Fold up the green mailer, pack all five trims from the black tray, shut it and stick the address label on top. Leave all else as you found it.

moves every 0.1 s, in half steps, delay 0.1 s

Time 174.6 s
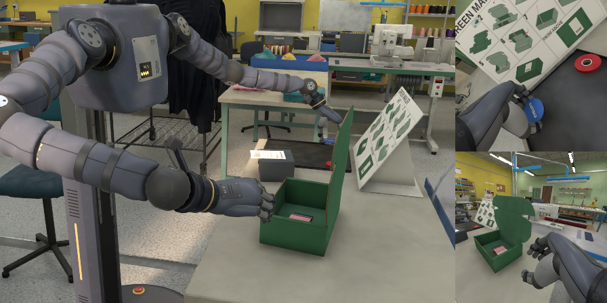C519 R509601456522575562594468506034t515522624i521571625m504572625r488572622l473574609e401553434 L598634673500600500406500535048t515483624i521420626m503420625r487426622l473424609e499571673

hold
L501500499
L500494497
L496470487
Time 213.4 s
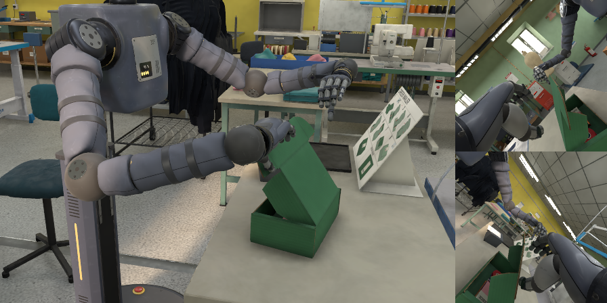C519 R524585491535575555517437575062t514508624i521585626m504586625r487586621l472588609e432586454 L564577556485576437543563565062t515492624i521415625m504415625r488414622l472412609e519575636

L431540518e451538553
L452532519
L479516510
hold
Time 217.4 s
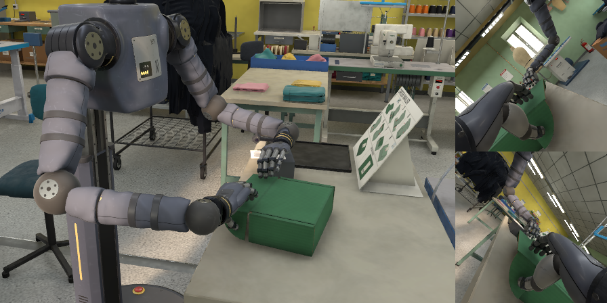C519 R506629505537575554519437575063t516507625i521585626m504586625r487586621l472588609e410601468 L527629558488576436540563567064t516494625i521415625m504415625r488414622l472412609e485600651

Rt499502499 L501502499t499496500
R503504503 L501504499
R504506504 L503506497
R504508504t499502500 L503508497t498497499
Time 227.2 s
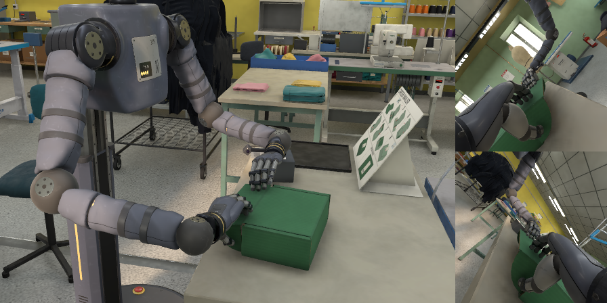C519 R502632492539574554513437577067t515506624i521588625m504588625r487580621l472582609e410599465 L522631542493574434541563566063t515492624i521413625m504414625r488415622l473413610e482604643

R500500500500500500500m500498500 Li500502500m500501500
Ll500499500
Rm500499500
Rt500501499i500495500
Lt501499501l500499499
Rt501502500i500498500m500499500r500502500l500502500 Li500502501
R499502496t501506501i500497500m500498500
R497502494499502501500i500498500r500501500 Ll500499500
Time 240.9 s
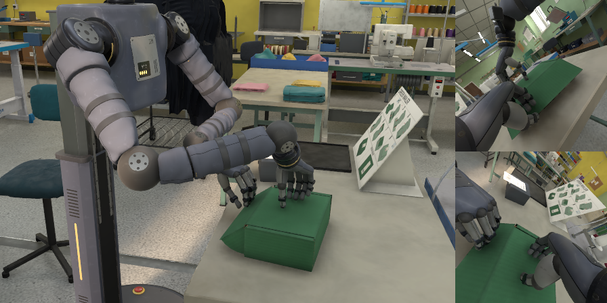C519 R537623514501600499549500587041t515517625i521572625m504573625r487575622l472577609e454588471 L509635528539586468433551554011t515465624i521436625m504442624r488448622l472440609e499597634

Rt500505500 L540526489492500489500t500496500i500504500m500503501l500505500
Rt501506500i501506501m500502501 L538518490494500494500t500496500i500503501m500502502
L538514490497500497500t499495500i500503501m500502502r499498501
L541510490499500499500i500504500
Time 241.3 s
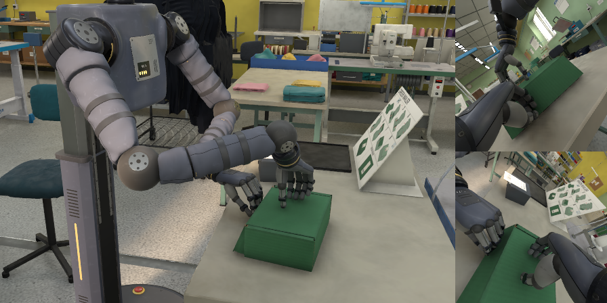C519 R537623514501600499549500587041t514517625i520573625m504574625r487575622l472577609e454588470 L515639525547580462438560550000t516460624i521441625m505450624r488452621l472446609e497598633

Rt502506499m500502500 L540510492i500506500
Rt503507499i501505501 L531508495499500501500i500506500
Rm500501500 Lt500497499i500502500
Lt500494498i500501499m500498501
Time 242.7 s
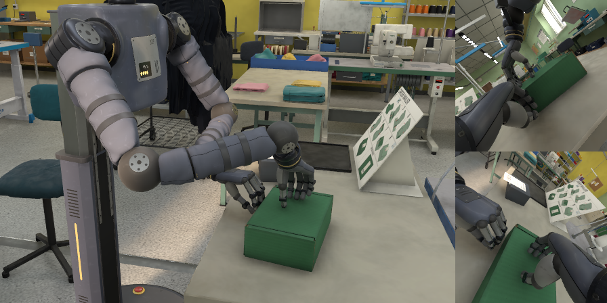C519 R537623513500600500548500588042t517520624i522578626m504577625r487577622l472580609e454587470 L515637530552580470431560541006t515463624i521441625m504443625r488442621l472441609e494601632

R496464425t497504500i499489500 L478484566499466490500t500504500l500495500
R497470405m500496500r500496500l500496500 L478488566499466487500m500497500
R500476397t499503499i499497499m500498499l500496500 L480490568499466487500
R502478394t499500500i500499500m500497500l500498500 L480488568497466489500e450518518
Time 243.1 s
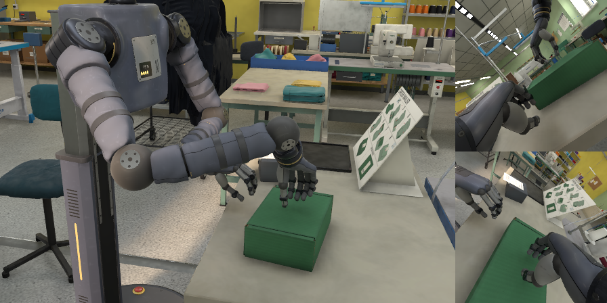C519 R536616499500600500549500587032t516524624i521571626m504572625r487572622l472575609e451584463 L511634545563576483428565522023t515472624i521434625m504434625r488433621l472432609e485605636

R500478397l501498500 L481488569497468489500e430520523
R499480411 L481488575499468487500e415516533
R499484431i500499500 L481488583499470484500e409508542
R499490459 L484490592499480479500e415494561
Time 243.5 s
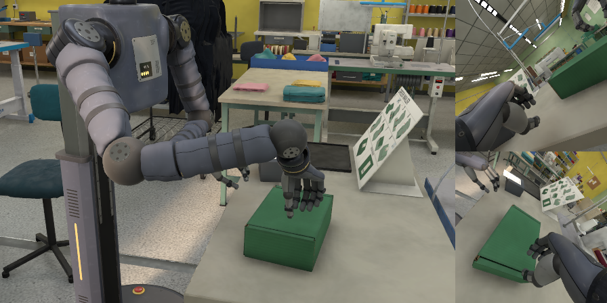C519 R536612477500600500549500587030t515525624i521570626m504569625r487570622l473572609e450577457 L507631561572570498430572502024t515473624i521434625m504434625r488433621l472431609e471608642

L488494599499492476500e424478580
R501500501 L489494603500500475500e448462587
L489496603502504473500
L491496602502506473500e495446581
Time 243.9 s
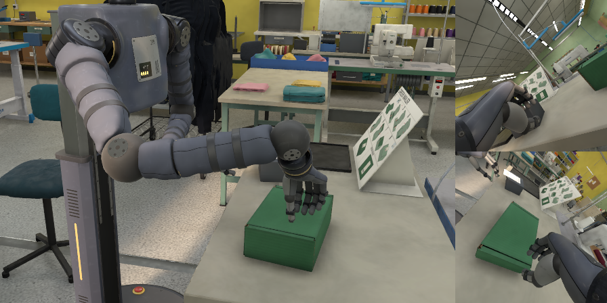C519 R536610471500600500549500587030t515525624i521569626m504569625r487570622l473572609e450576455 L504628583582557504443582496024t515473624i521434625m504434625r488433621l472431609e455604658

L493496599502508476500e492446572
L505498582502506479500
L515498561502504484500e502468534
L515498533502502490500e497484517
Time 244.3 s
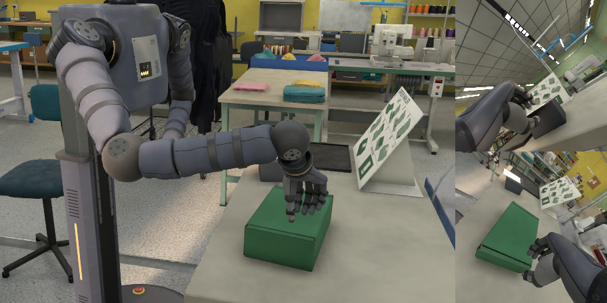C519 R536611472500600500549500587030t515525624i521569626m504569625r487570622l473572609e450576455 L504627603591541500459591500024t515473624i521434625m504434625r488433621l472431609e455592674

L504500510e497496503
L500500500500498500500
hold
L501502499t500497500i500503500m500503500r500503500l500503500
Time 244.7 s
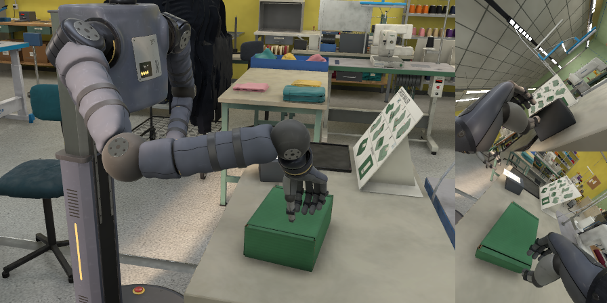C519 R536611471500600500549500587030t515525624i521569626m504569625r487570622l473572609e450575455 L506627607593537499463593500024t515473624i521434625m504434625r488433621l472431609e455590677

L514502500t501495499i499502500m500501500
L528502500t500497500m500502500r500502500
L537502500t500496499i500502500r500501500
L540502500t500501500i500501500m500501500
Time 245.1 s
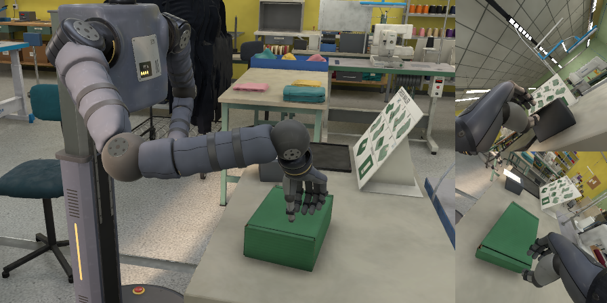C519 R536611472500600500549500587030t515525624i521569626m504569625r487570622l473572609e450575455 L509627607593537500463593500018t515469624i521436625m504435625r488436621l472434609e456590676

L540500500m500501500
L537500500500498500500
L521502499
L506500500
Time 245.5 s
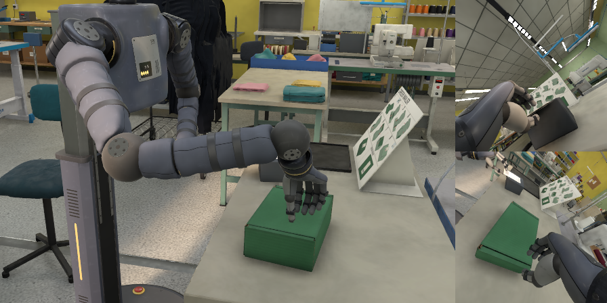C519 R536611472500600500549500587030t515525624i521569626m504569625r487570622l473572609e450575455 L517627607593538500462593500018t515470624i521437625m504436625r488436621l472434609e459590676

hold
Lt500498500i500503500m500503500r500503500l501504500
L500500500t500496500i500505500m500505500r500504500l501506500
Lm500505500r500504500l500506500
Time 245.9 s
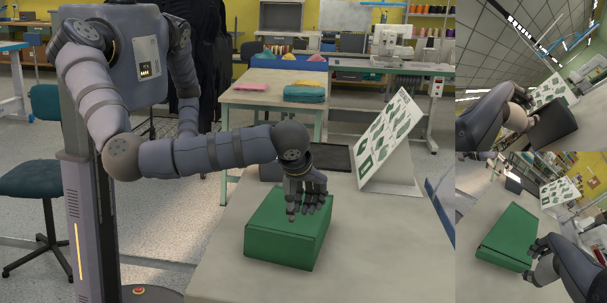C519 R536611471500600500549500587030t515525624i521569626m504569625r487570622l473572609e450575455 L518627607593538500462593500017t515470624i521437625m504437625r488437621l472434609e459590676

Lt500496500i500505500m500505500r500505500l500506500
Lt500497500i500505500m500505500r500505500l500506500
Lt500497500i500505500m500505500r500505500l500506500
Lt500497500i500506500m500505500r500505500l500505500
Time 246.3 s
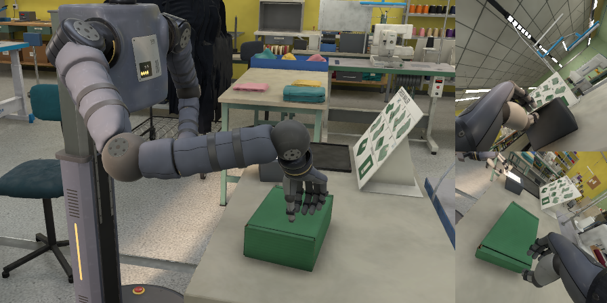C519 R536611471500600500549500587030t515525624i521569626m504569625r487570622l473572609e450575455 L518627607593538500462593500006t515465624i521443626m504444625r488443621l472442610e459590676

Lt500496500i500505500m500504500r500505500
L499498499i500501499m500501499
L492488500t499500500i500503499m500502499r500504500l500502500
L482474501t501494498i500505498m500503499r500505500l500504500
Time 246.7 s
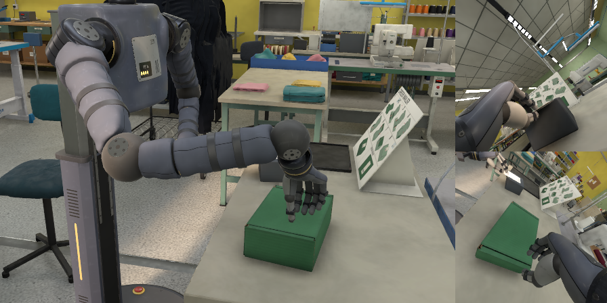C519 R536611471500600500549500587030t515525624i521569626m504569625r487570622l473572609e450575455 L518627607593537500463593500000t515463625i521447626m504447626r488449622l472447610e459590676

L475458500t501489496i500507498m500504499
L476444498t501486494i499508497m500504498e504480518
L486436500t501487495
L494432500i499508497m501504498
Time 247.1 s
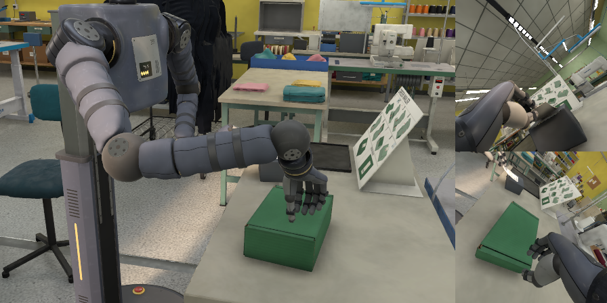C519 R536611471500600500549500587030t515525624i521569626m504569625r487570622l473572609e450575455 L514618607593538500462593500000t515461624i521449625m504449625r487453622l472451610e459587679

L497430500
L497432500
L499456501
L500486500
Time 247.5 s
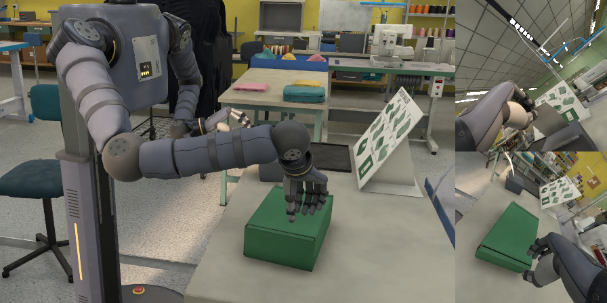C519 R536611472500600500549500587030t515525624i521569626m504569625r487570622l473572609e450575455 L513603607592538500462592500000t515460623i521450625m505449625r488453622l472451610e460581684

hold
hold
L500500500
hold
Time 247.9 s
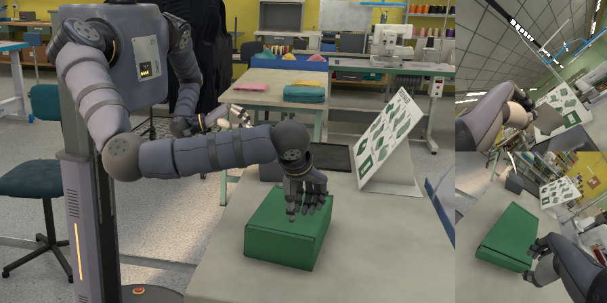C519 R536611472500600500549500587030t515525624i521569626m504569625r487570622l473572609e450575455 L513601607593538500462593500000t515460623i521450625m505449625r488453622l472451610e461581684

L502500487500502500500
L507500462500504500500
L513500434500508500500
L516500411500510500500e508558445
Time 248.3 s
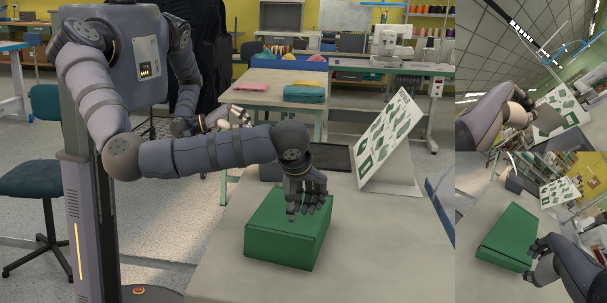C519 R536611472500600500549500587030t515525624i521569626m504569625r487570622l473572609e450575455 L514601602593538499462593501000t515460623i521450625m505449625r488453622l472451610e460587679

L518502398500512500500e512564432
L518502393500512500500e512560427
L519500394500512500500e512554424
L518500396500514500500e515548424
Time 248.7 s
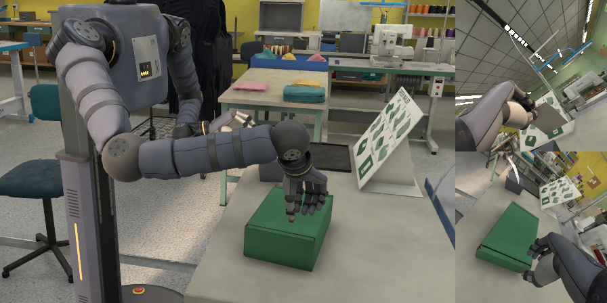C519 R536611471500600500549500587030t515525624i521569626m504569625r487570622l473572609e450575455 L517602582592537492463593503000t515460623i521450625m505449625r488453622l472451610e462597667

L518502396500514500500e518542421
L519502394499514501500e521536418
L519502394499514501500e522530417
L518502396500512500500t502488496m500505498e522524417
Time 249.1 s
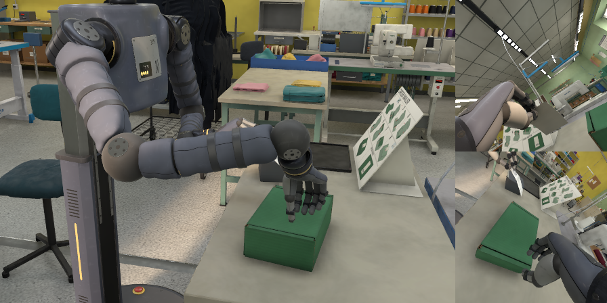C519 R536611472500600500549500587030t515525624i521569626m504569625r487570622l473572609e450576455 L522602558591537484463593506000t515460623i521450625m505449625r488453622l472451610e465607649

L518500396500512500500e523516415
L518502396500512500500e523512415
L518502396500514500500e522506417
L519502394500514503500e523500418
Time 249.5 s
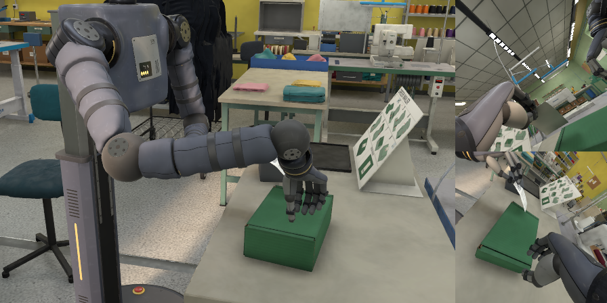C519 R536611471500600500549500587030t515525624i521569626m504569625r487570622l473572609e450575455 L525602535590537476464593510000t515461624i521450625m504450625r488453622l472451610e470611630

L521506401500512503500e523496421
L522518414500510500500e520494429
R503500511 L523532435500508500500e517492446
R510502533 L520548466e512492469
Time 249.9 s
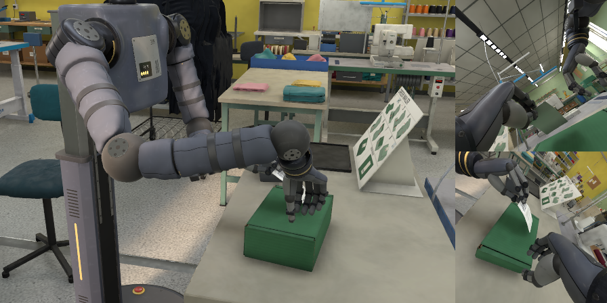C519 R536611471500600500549500587030t515525624i521569626m504569625r487570622l473572609e450576455 L530604512587537469465593513000t515461624i521450625m504450625r488453622l472451610e475611612

R515506558 L510554490e504496487
R520506578 L494546503
R523508589 L483538508
R525510591500498500500 L480534508
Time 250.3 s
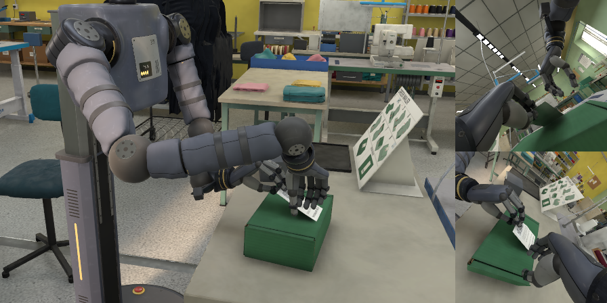C519 R539612483500600500549500587030t515525624i521569626m504569625r487570622l473572609e453578459 L532614508587537467465593513000t515461624i521450625m504450625r488453622l472451610e476610608

R522522582503498506500 L484526507
R521538564507500510500 L493512504
R515546541507500510500
R507540518504500507500
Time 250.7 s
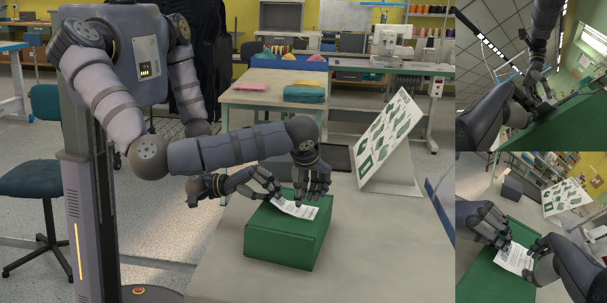C519 R544617501496600502548500587030t515525624i521569626m504569625r487570622l473572609e460580468 L528619509587537467465593513000t515461624i521450625m504450625r488453622l472451610e474611608

R500532506 L500498500t501493498i500504499m500502499
R497530500 L499492499t500499500i500501500m500501500
R497530500 L499490499t500501500i500498500m500499500r500499500l500498500
R499530499 Lt500502500i500496501m500497500r500497500l500497500
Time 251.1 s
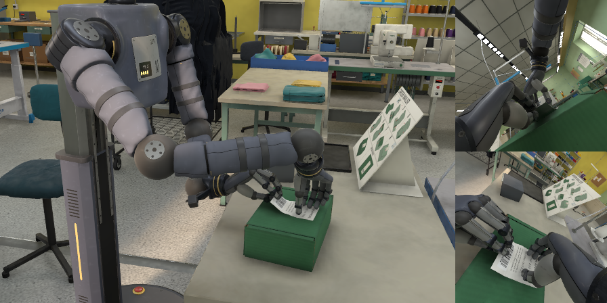C519 R545623503493600504548500587030t516524624i521569626m504568625r487570622l473572609e462581472 L529619509587537467465593514000t515462624i521450626m504450625r488453622l472451610e474610609

Rm500502501 Lt500501499i500494500m500495500r500495500l500496500
R497530497 Lt500504499i500488501m500490500r500490500l500491500
Ri500501500 Lt500504499i500488501m500491500r500486501l500487500
Rt498502500m500503502 Lt500504499i500492500m500493500r500490500
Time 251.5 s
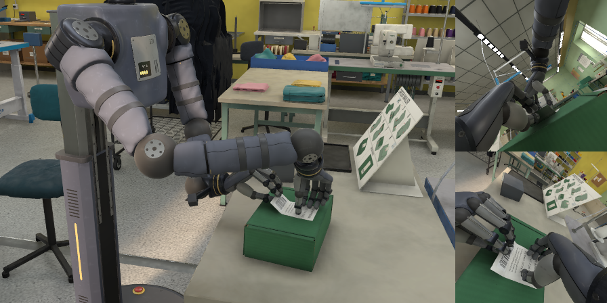C519 R545623504493600504548500588030t516523624i521569625m504568624r487570622l473572609e462581472 L529618509587537467465593513008t515468625i521446626m504445625r488448621l472447610e474610608

Rm499504502 Lt500502499r500494500
R497532497t497503500 Lt500501499
hold
Lt500498499
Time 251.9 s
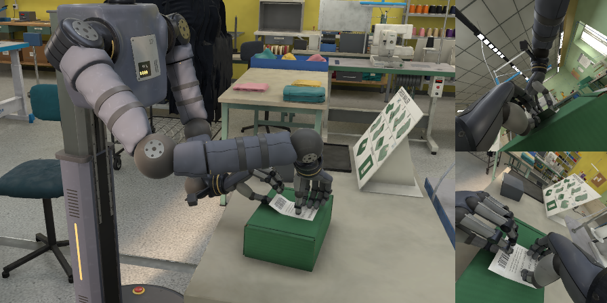C519 R545623504493600504548500588030t516523624i521569625m504568624r487570622l473572609e462581472 L528618509587537467465593513021t515474624i521438626m504438625r487438622l472436610e474610608

Rm500505503
Lt500497500
Rt497504501i499501500 Lt500496500
Ri500501500m499506503 L500502500
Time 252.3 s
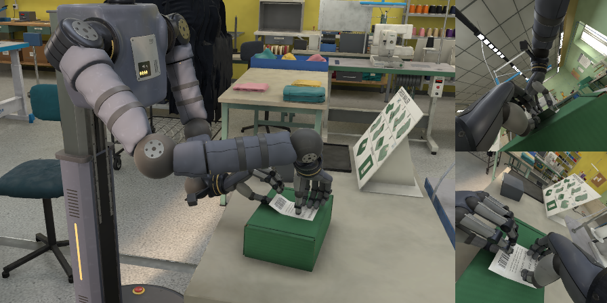C519 R545623504493600504548500587030t516523624i521569625m504568624r487570622l473572609e462581472 L528618509587537467465593513021t515474624i521438626m504438625r487437622l472436610e474611608

R497534497t496504500 L497502503
Ri500499500m499506503 L494502503t500496500
Ri500499500m499507503 L491502503
L491504503t500495499
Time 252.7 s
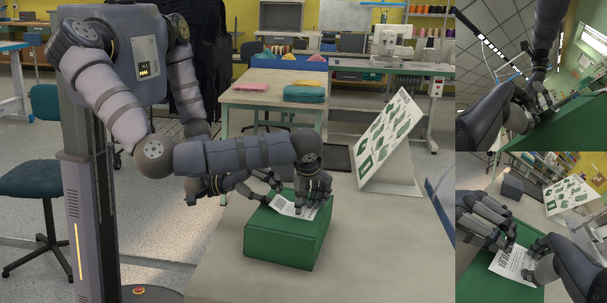C519 R545623503493600504548500587030t516524625i521570625m504568625r487570622l473572609e462581472 L527618510587537467465593513021t515474625i521438626m504438625r487437622l472436610e473611609

Rt496504499 L491506503t500494498
Rm500508503 L490506504
L487506504t500496499
L493508504
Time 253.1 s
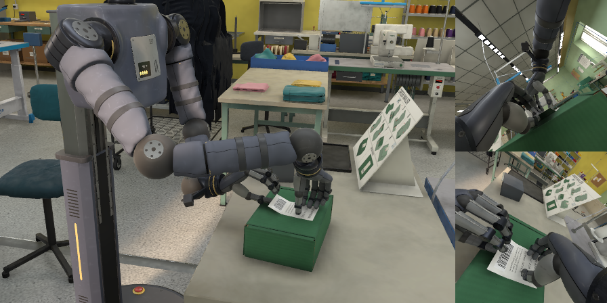C519 R545623503494600504548500587030t516524625i521569625m504568625r487570622l473572609e462581472 L525619510587537467466593513016t515469624i521438626m504438625r487437622l472436610e472611610

Rt496504499m500508503 L499508501
Rt495504499 L503506500
Rm500509503
hold
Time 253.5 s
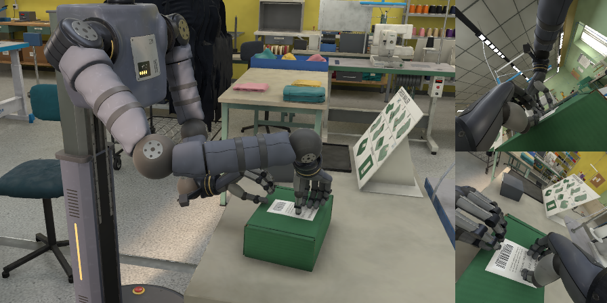C519 R545623503494600504549500587030t516524624i521569625m504569625r487570622l473572609e462581472 L523620511587537467465593513016t515469624i521438626m504438625r487437622l472436610e471612611

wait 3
Rm500509504 L507506499
Rt494504499 L511506497
L511506497
hold
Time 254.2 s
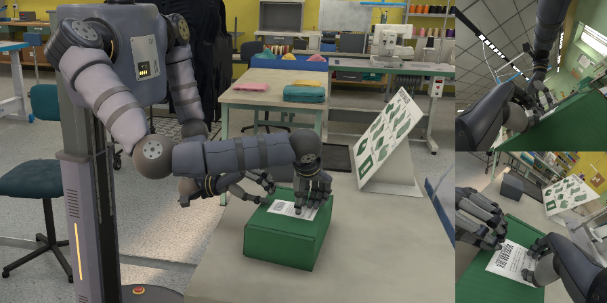C519 R545623503494600504549499587030t516524624i521569625m504569625r487570622l473572609e462581472 L524620511587537467465593513016t515469624i521438626m504438625r487437622l472436610e471611610

hold
R499526499m499510504 L484500507
R497520500 L463498517e484506521
R497518500 L452506519501500504500e479506524
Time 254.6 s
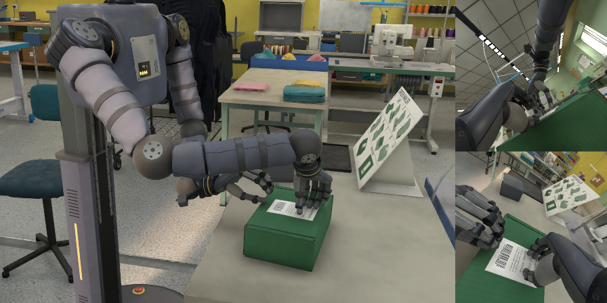C519 R545623503494600504549499587027t512527624i521569625m504568625r487570622l473572609e462581472 L521620513587537467465593513016t515469624i521438626m504438625r487437622l472436610e470612611

Rt499500500 L453518518503500509500e473506521
Rt500499501m500511505 L470542512506500514500e473506512
R497518500t501499501 L493558504508500520500e482504501
R484518504t502498501m500512505 L514548494507500518500e494500494
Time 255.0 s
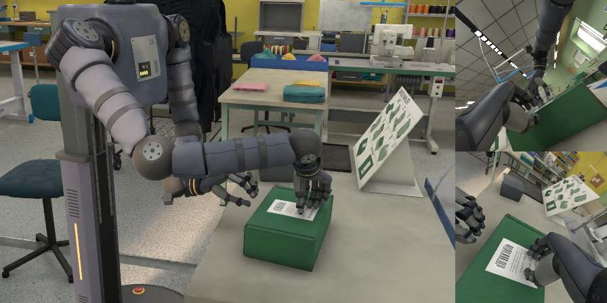C519 R545623503494600505549499587026t511528624i521569625m504568625r487570622l473572609e462582471 L512626516583545468458589516016t515469624i521438626m504438625r487437622l472436610e465613616

R472520508t503497500 L524528490504500513500e504498490
R463520511t503497500 L518512493
R459520512t503498500m501510503 L506502497500500503500
R459522512 Li500498500
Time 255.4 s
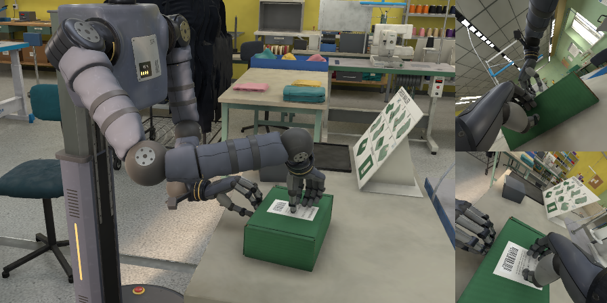C519 R540622505495600505549498587031t514525624i521569625m503573627r487570622l473572609e458584470 L515632515579552469451585519015t515469624i521439625m504438625r487437622l472436610e465613614

R462522512t501500500m502505502
R462522512m502503502
R459522512m503501502 Li500497501
R459520512m502500502 Lm499498501
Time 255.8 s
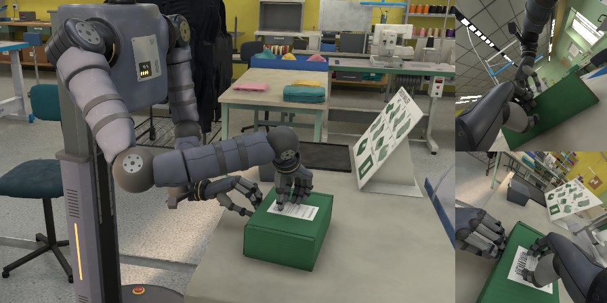C519 R534623508496600505549498587033t515524624i521569625m503576627r487570622l473572609e452587468 L515632515579553469451585519015t515469624i521439625m504439625r487437622l472436610e464613614

R462516510t500495500i500505500m502505501r500505500l500505500 L499500501t500505500i500492500m499493501r500495500l500494500
R474496505t500486500i500514500m502515500r500512500l500514500 L479488513501500501500t500513500i500482500m500489500r500487500l500486500
R483472497t500485500i500514500m502517500r500512500l500511500 L459472526t500521500i500477499m500473499r500480500l499481500
R480448480499500501500i500510500m501513499r500510500 L464450546504504507500i500482500m500481500l500484500
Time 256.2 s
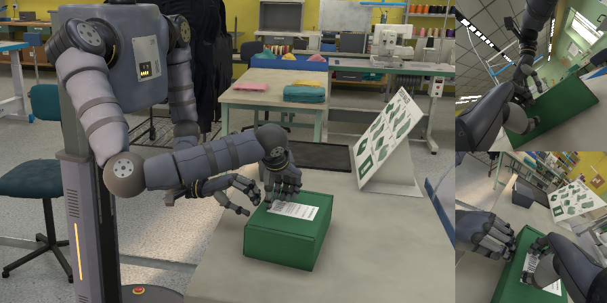C519 R527622510493600505549499587049t515517624i521578626m505583627r487577622l473581610e447589466 L512630517579554470450584519032t515476624i521427625m504430625r487429622l472426610e463613616

R465438461497500497500m499500499l500504499 L485432562506506511500i500492500m500489500r500489500l501491499e498496578
R454440447497500497500m498495499r500503500 L499424571506506514500l501496499e508490579
R447444437497500497500m498494499l500503500 L505426568506506514500i500501500r500498500
R445444433496498496500 L507436558504506513500m500501500l500499500
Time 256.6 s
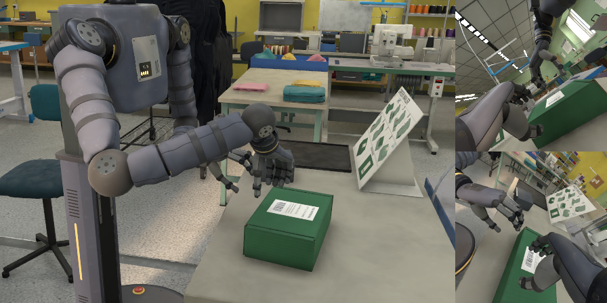C519 R520608500496600503549500587061t515509624i521584626m504587626r487584622l473586609e442585458 L509615530572562469443579525060t515490624i521415625m504415625r487415622l472414609e461613631

R447446434497498494500 L502450545504504510500
R455454446499500496500 L500470525
R465464459497500497500
R482480476 L503502500500500500500
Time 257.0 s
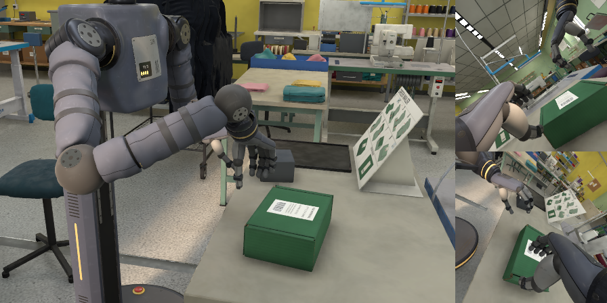C519 R509597488500600501549499587061t515509624i521584626m504585625r487585622l473587609e430580449 L509606538567567469439574528060t515491624i521415625m504415625r487415622l472413609e462611640

hold
hold
hold
hold
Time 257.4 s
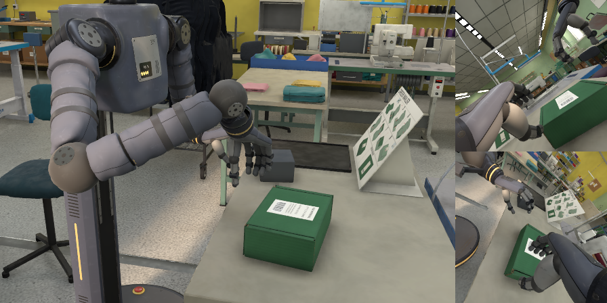C519 R507596486500600500548500588061t515509624i521584626m504585625r487585622l473587609e428578447 L510607538567567469439574528060t515491624i521415625m504415625r487415622l472413609e463610640

hold
L497498500
R500500500 L494498503
L494498503
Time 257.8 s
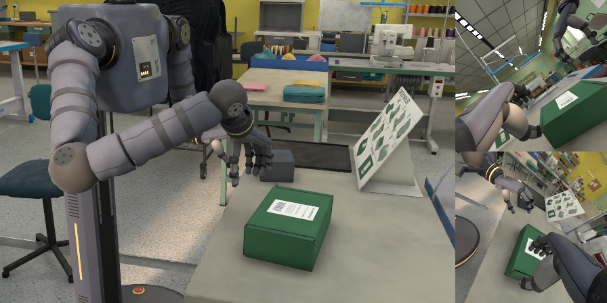C519 R507596486500600500548500588061t515509624i521584626m504585625r487585622l473587609e428578447 L509606538567567469439574528060t515491624i521415625m504415625r487415622l472413609e463611640

hold
hold
hold
hold
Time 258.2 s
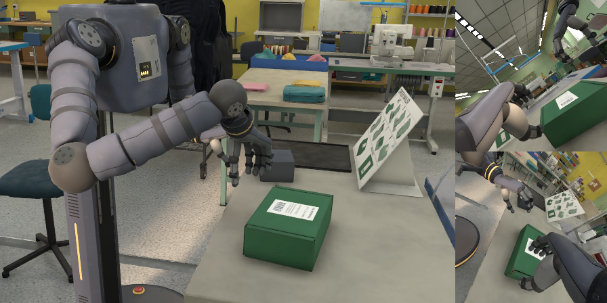C519 R507596486500600500548500588061t515509624i521584626m504585625r487585622l473587609e428578447 L509606539567567469439574528060t515491624i521415625m504415625r487415622l472413609e462611640

hold
hold
hold
hold
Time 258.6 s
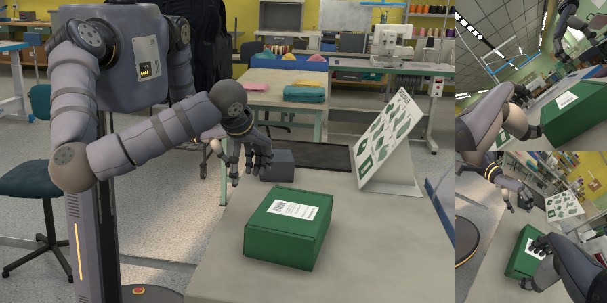C519 R507596486500600500548500588061t515509624i521584626m504585625r487585622l473587609e428578447 L509606539567567469439574528060t515491624i521415625m504415625r487415622l472413609e462611640

done
